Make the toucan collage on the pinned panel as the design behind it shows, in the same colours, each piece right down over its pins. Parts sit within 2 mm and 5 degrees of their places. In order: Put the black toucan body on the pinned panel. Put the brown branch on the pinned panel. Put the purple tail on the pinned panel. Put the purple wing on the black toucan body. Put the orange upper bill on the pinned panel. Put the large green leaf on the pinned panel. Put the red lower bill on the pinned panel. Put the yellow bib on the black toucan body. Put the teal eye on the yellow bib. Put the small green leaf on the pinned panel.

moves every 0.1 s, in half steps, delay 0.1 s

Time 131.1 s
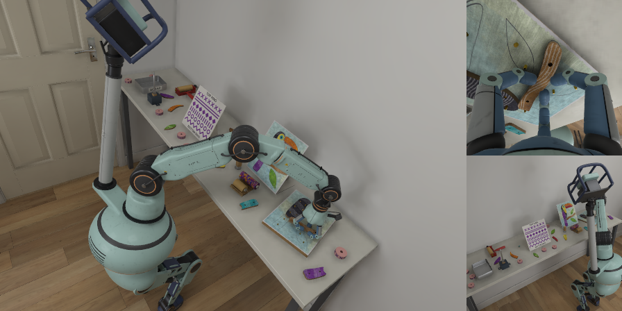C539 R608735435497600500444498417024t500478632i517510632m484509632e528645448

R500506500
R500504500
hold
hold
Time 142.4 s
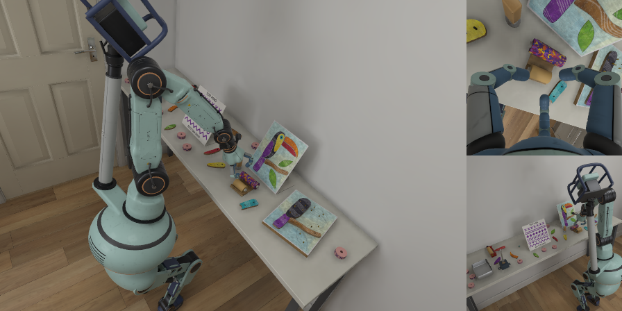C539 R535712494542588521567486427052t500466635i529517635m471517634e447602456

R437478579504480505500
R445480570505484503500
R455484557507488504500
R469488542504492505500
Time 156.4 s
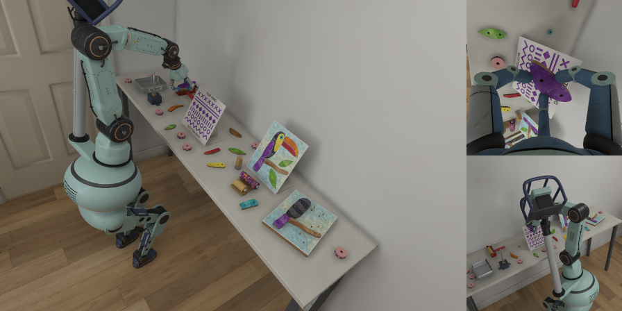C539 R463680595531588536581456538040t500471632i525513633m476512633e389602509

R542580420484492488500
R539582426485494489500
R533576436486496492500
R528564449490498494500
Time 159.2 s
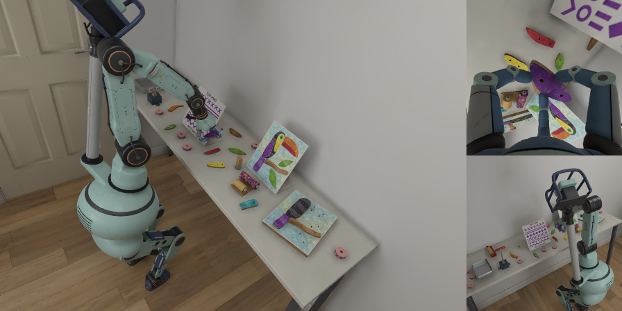C539 R504706536538589525573454550040t500471632i525513633m476512633e416602486

B498487501
B499493500
hold
hold
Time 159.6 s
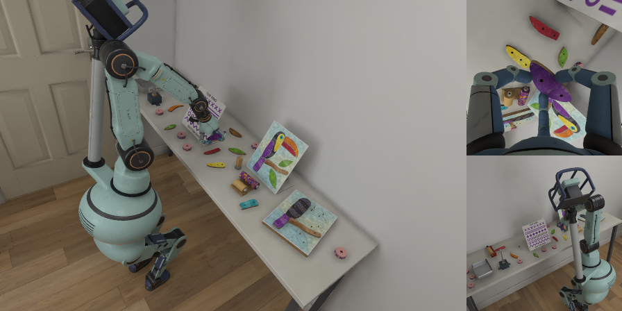C539 R507706532538589525573454550040t500471632i525513633m476512633e420602481

hold
hold
hold
hold
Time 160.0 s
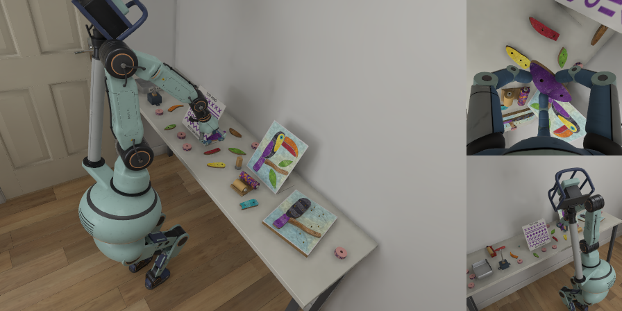C539 R507706533538589525573454550040t500471632i525513633m476512633e419602481

R512502491498500499500
R528504477495500497500
R548508458491498492500
R565510445487494490500
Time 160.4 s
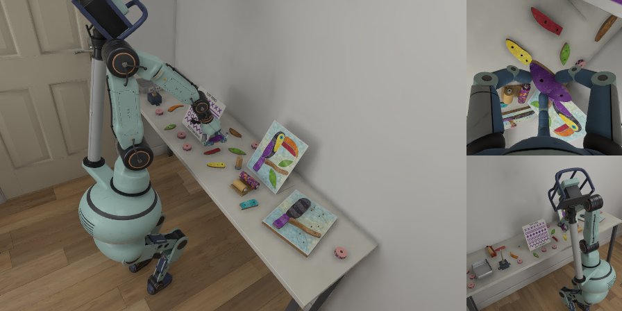C539 R511707529540589523572454552040t500471632i525513633m476512633e421602483

R579514433484492491500
R585514429482492492500
R590516425478490490500
R589516423478488490500
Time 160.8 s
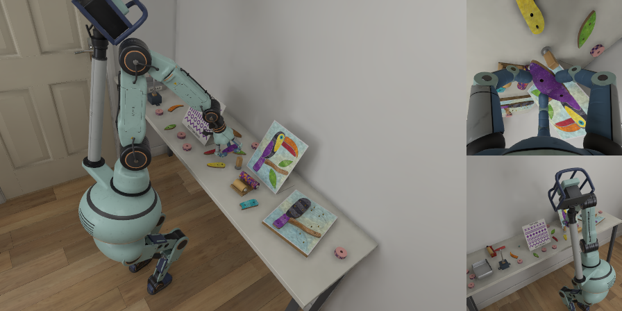C539 R528709515545588515566456561040t500471632i525513633m476512633e430602491

R588516424479488492500
R588514424479486492500
R591516424476486493500
R587516426478486494500
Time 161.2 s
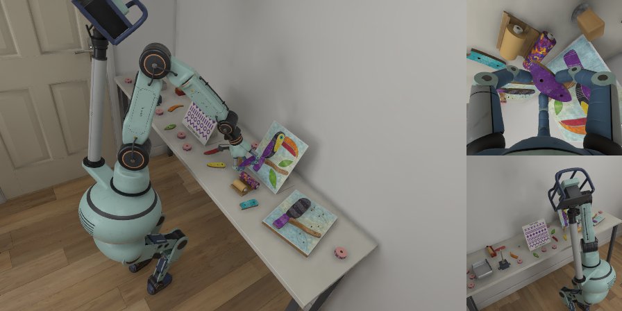C539 R548713498548587507556463574040t500471632i525513633m476512633e446605494

R586516428478486494500
R587518426480486495500
R587518426480486495500
R587520426481486496500
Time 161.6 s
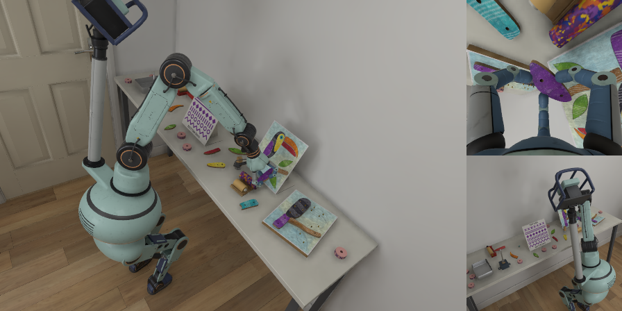C539 R567716482551586499547474584040t500471632i525513633m476512633e464610492

R589522427484488504500
R588522429485488517500
R579522440491490534500
R568522447498494547500
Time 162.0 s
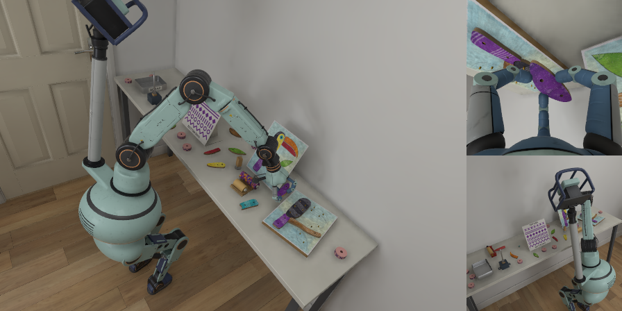C539 R586721467543590494539487591040t500471632i525513633m476512633e482619487

R557522454500496551500
R546524465503496546500
R532524477503496534500
R517522487501498522500
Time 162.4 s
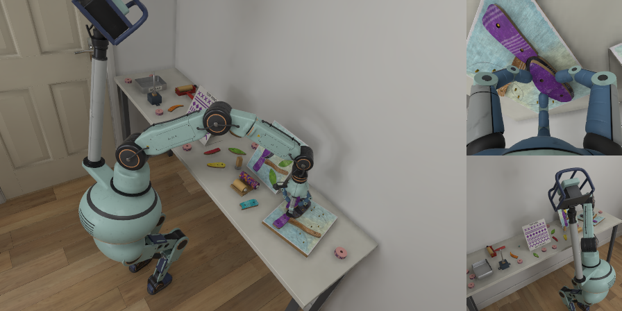C539 R596727458509599495538501592040t500471632i525513633m476512633e505643477

R507514495501500510500
R502504501501500503500
hold
hold
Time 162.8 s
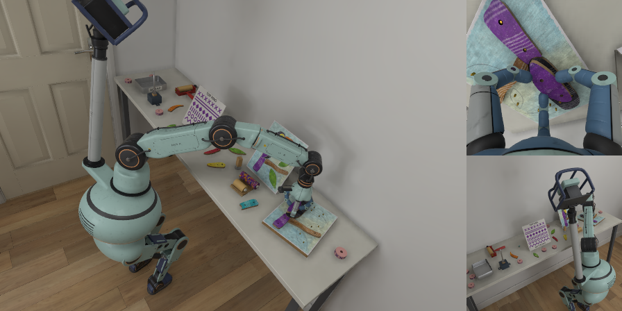C539 R598729457501600496538503593040t500471632i525513633m476512633e512655474

hold
R500500500
R497504501
R496506500
R494508499
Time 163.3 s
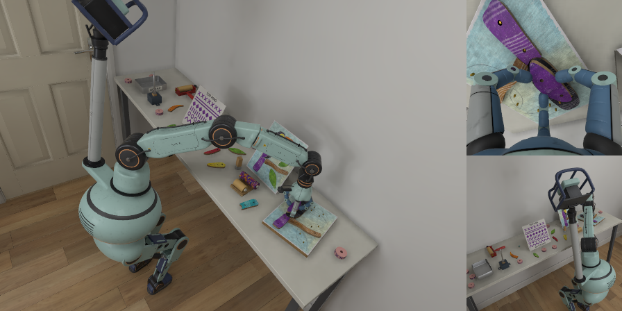C539 R597730457501600496538503593040t500471632i525513633m476512633e512654474

R494508499500498500500
R496508500
R500506500
R500506500
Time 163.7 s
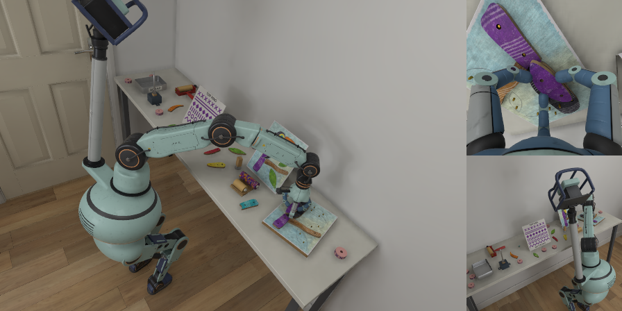C539 R596732457502600496537503593040t500471632i525513633m476512633e511653474

R500508500
R500508500
R500508500
R500506500
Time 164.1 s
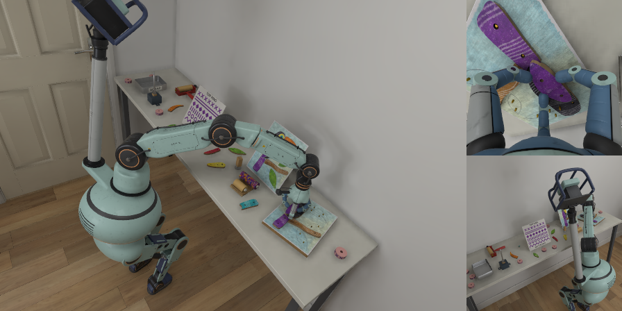C539 R596733457502600496537503593040t500471632i525513633m476512633e511654474

R500504500
R500504500
R500502500
hold
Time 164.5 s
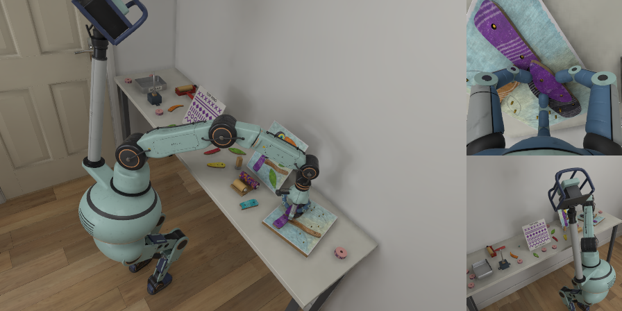C539 R596734457502600496537503593040t500471633i525513633m476512633e512654474

hold
Rt500501500i495499498m504499498
R500498500t500501500i499500500m501500500
R500496500t500498500i502501500m498501500
Rt500495501i503502500m496502500
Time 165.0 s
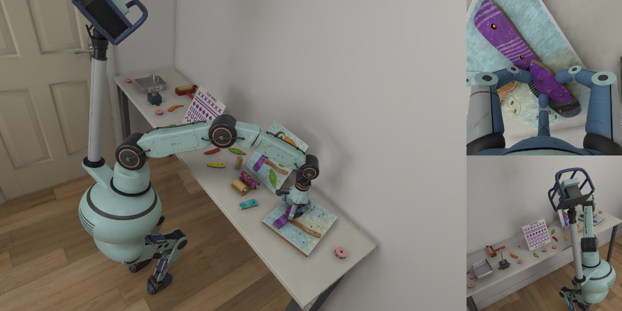C539 R596734457502600496537503593040t500471633i525513633m476512633e512654474

R500496500i504502502m496503500
R500492500t500497501i503502501m496503501
R496480502500500496500i501501501
R493466508500500488500i500501500m499502501
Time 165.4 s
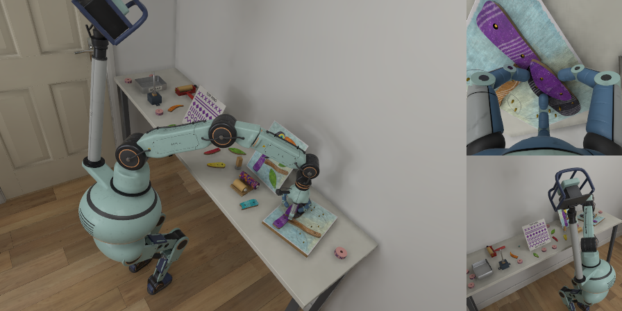C539 R596733457502600496537503593049t500467634i529515634m472515633e511653474

R484446516496496472500
R472436523493494457500
R458426536493494445500
R446424545493492438500
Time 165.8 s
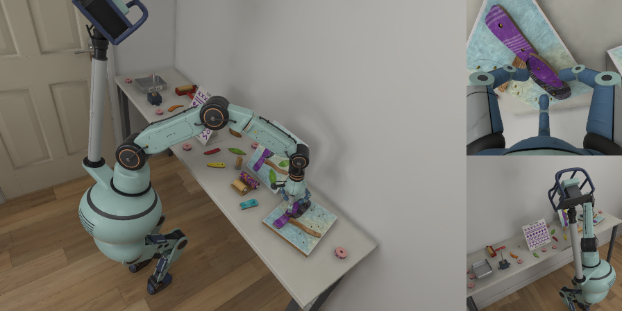C539 R594722460522597494535498594051t500466634i529516634m471517634e499634480

R429430549494490455500
R418438554497488482500
R411454561499486497500
R405472567500484504500
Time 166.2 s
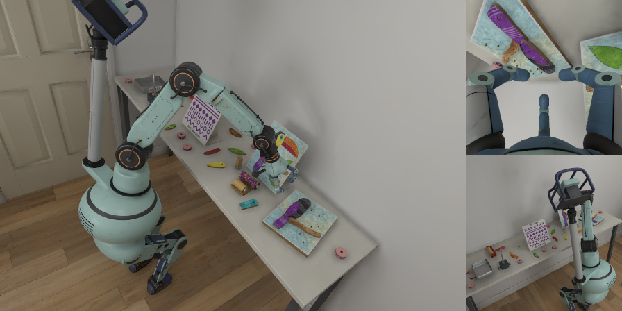C539 R580706470553585493526492596051t500466634i529516634m471517634e471613489

R404484573499484506500
R403492578500484507500
R409498581502482508500
R411502585502480508500
